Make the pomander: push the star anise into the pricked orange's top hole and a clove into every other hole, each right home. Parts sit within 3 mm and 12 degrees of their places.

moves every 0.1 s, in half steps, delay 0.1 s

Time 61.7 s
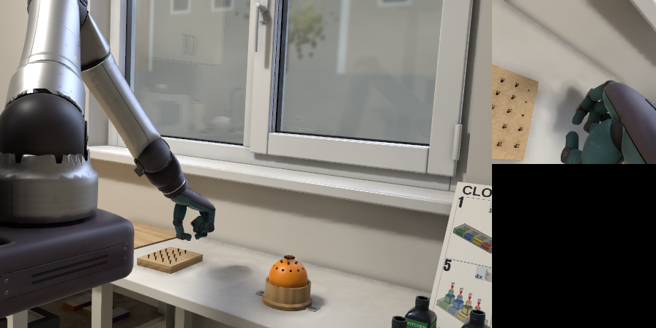C508 R474593553506600493579499562003t518534607i518560608m506543574r490541566l479539559e416471494

R457548531490504492500
R477540517493504495500
R492524505
R497510501
hold
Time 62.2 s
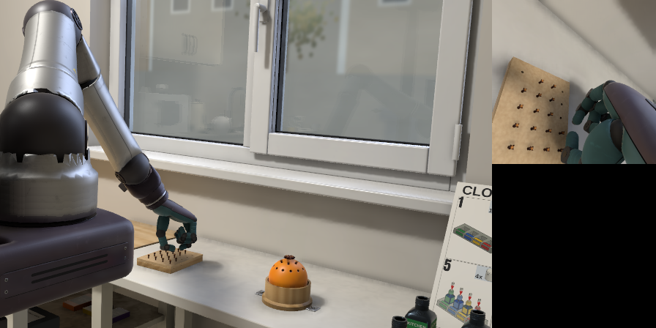C508 R466601559510599486581500559003t518534607i518560608m506543574r490541566l479539559e412481499

hold
R501508496
R501518496
R501522496
R499518497
R499512497500500500500
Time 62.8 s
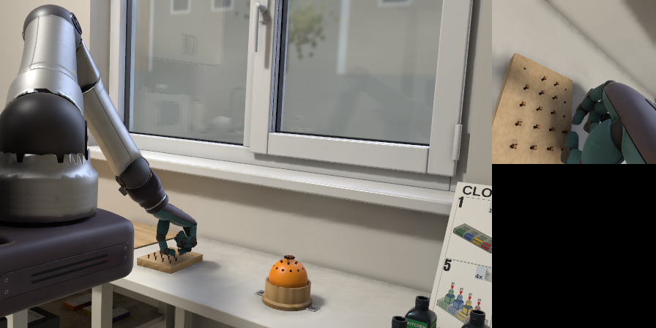C508 R466604558510598486581500559003t518534607i518560608m506543574r490541566l479539559e411483500

R499508497
hold
hold
hold
Rt499504500i500495500
hold
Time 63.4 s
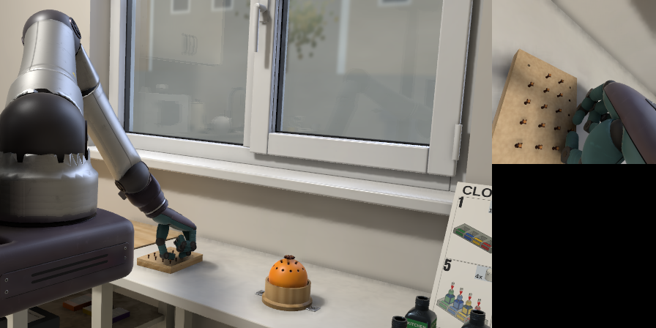C508 R466606558510598486581500559003t518534607i518560608m506543574r490541566l479539559e411485501

Rt500504500i501495500
Ri501495500
Ri500495500
Rt500499500i500499500
Rt500500498i500498498r500500499
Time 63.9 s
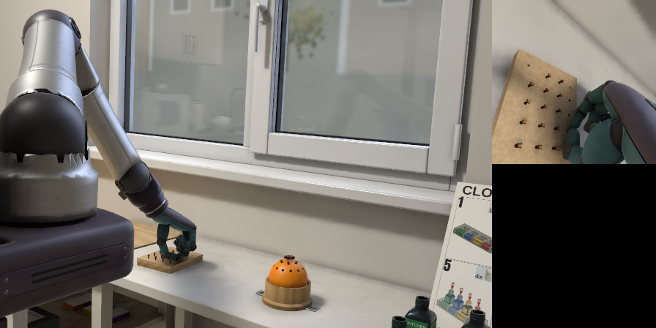C508 R466606558510598486581500559000t517538607i519554609m506543574r490541566l479539559e411485501

R501500498t501502497i501497497m500500497r500500497l500500497
hold
Rt501503499i501496499m500500497r500500497
Rm500500497r500500497l500500498
Rm500500497r500500497l500501498
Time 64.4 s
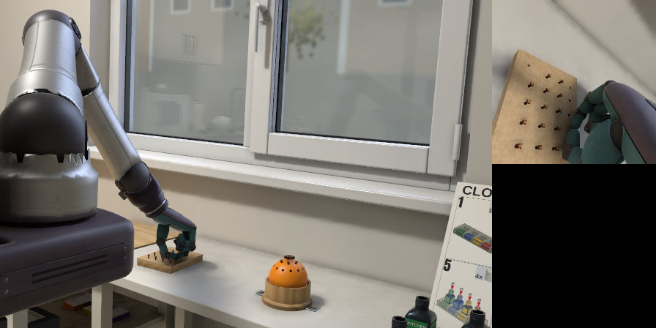C508 R466606558510598486581500559000t518537606i520552607m506543571r490541563l479540556e411485501

Rt500504498m500500497r500500497l501501498
Rm500500497r500500497l500501498
hold
R501494498m500500497r500501498l500501498
R501488498
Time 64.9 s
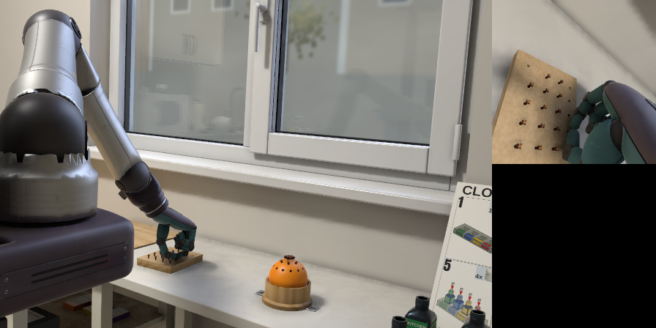C508 R466606558510598486581500559000t518537606i520552608m506544566r490541559l478541553e411485501

R501476496500498500500
R505464493501496503500i500497498m500501499r499501499
R520452486502492505500
R539442476503488510500
R568440459503482514500
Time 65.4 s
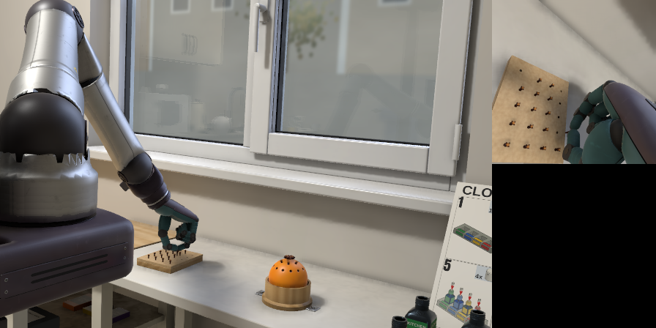C508 R468600557509599487579501561000t517537606i519552608m506544564r490542557l479542552e413480499

R593442445506478517500
R610450434506476519500
R612458433506476519500
R605466436506478519500
R594472443506480517500
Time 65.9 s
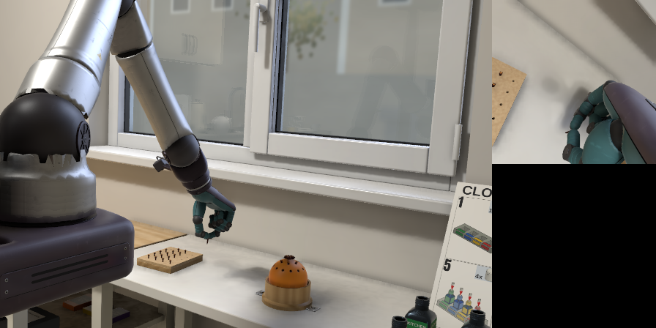C508 R487589546498600490567508573000t517537606i519552608m506544564r490542557l478542552e437464490

R586474446505482515500e668476402
R583476449506484513500e659492392
R583480449504484512500e654506382
R585480448505484515500e653522369
R593480445505482515500e648536359
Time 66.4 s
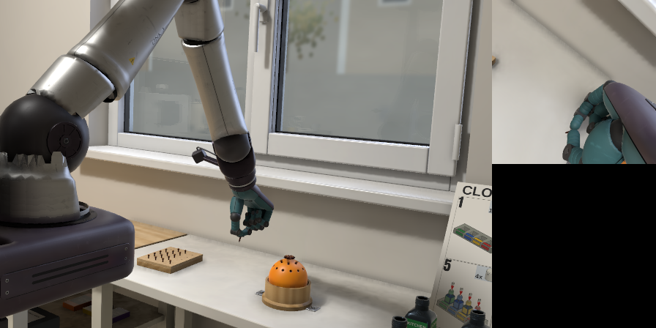C508 R507584535488599493555512583000t517537606i519552608m506544564r490542557l478542552e479460464

R596480442506480517500e638552351
R605482436506478517500e630574343
R608486431506476517500
R605494428506478517500
R593506434506480517500
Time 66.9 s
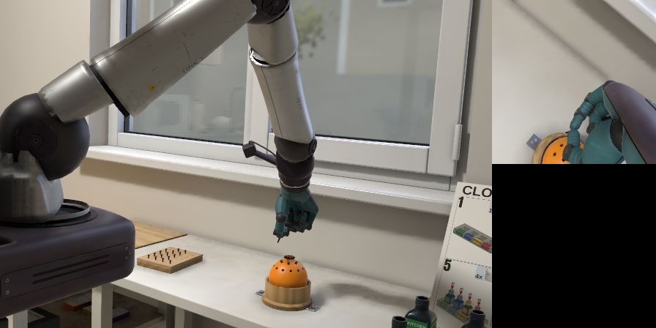C508 R526581523478597494541515590000t517537606i519552608m506544564r490542557l478542552e501470439

R559522451505484515500
R526532469503488510500
R503526486
R496514494
hold
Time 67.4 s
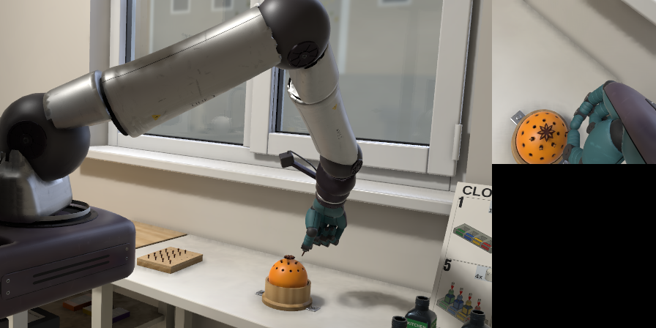C508 R535585515471595494531515594000t517537606i519552608m506544564r490542557l478542552e512486423

hold
R498498499502500501500
hold
hold
hold
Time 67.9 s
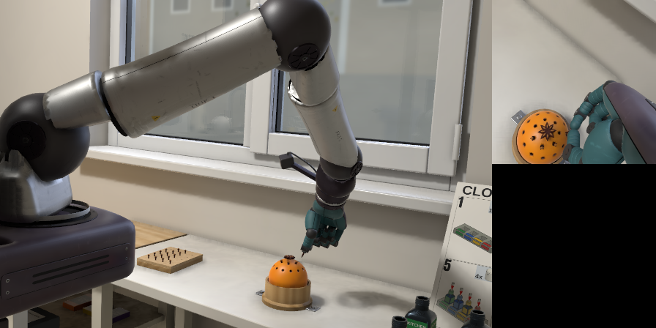C508 R535586515471595494531515594000t517537606i519552608m506544564r490542557l478542552e513486423

R496500500
R490502503
R489504502
R491506501
R492506499
R492508499
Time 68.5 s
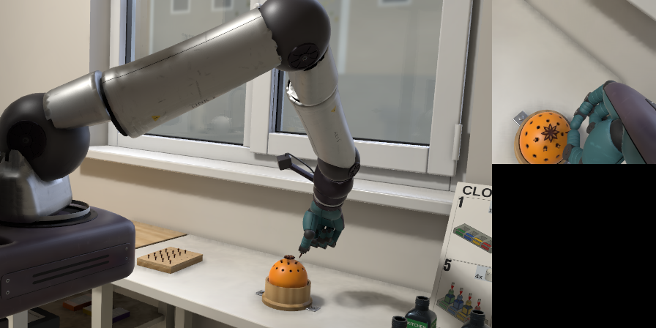C508 R534586515471595494531515594000t517537606i519552608m506544564r490542557l478542552e513486423

R494508498502500507500
R497510497505502517500
R501510496506504524500
R500510496508504524500
R499508497506504517500
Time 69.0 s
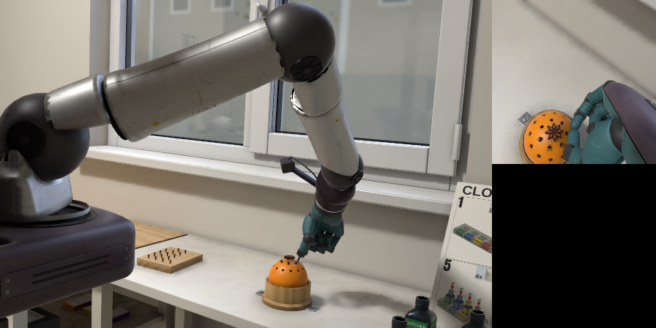C508 R533589515464593497531516594000t517537606i519552608m506544564r490542557l478542552e515491421

R496508499503502510500
R494506500
R494506500
R496504499
R496504499
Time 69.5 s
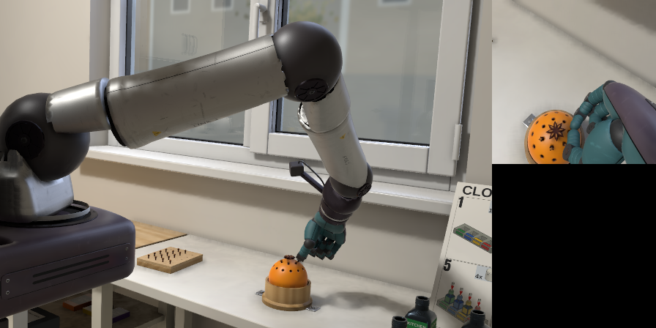C508 R533590515456590499531516594000t517537606i519552608m506544564r490542557l478542552e516496420

hold
hold
R498500499t500502499i500498499
R498498499t500501500i500499500
R500494500t500498500i500502500
R503488499t500496500i499504500
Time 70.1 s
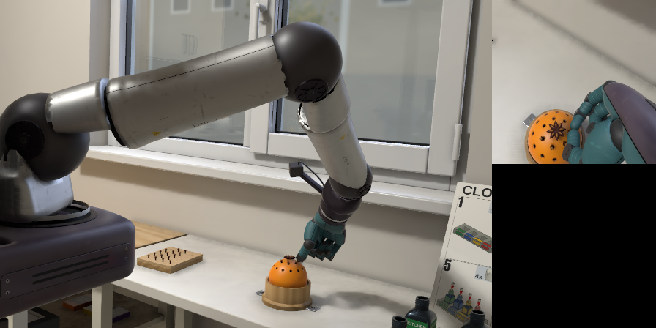C508 R533590515456590499531516594000t517537606i519552608m506544564r490542557l478542552e516496420

R506476502500502496500t500495501i499505500
R501464509498506493500t500499500i499506500m500501503r500499504l500499502
R475460523496510488500t500501500m500500504l501497503
R445466539493516485500l501498504
R412478553492518480500m500497505r500500502l500499502
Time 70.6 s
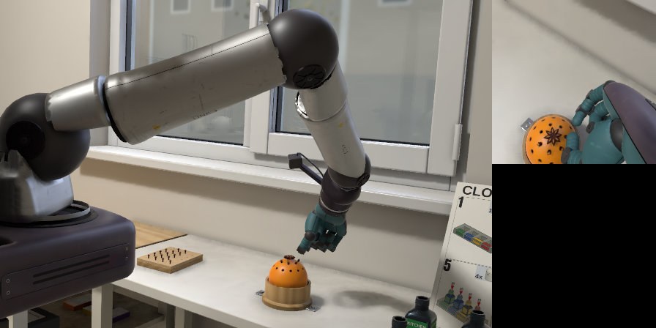C508 R533586516459591499534516593003t517534606i518559608m506545566r490541560l478540554e514490421

R395490559491520478500m500498505r500500502l500500502
R387500558491522478500r500500502l500500502
R387506557491522478500r500500502l501499502
R398508550491520478500m500501502r500500502l500500502
R411506544492516480500r500500502
